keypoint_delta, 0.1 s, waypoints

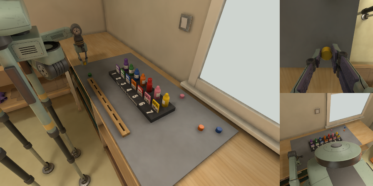R -434 541 1031, 0 100 0, -84 0 -54, 25. Base. Camera 606, 1 64 77, 100 -2 0

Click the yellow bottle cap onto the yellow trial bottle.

R544490466493500495509500505 B501500500
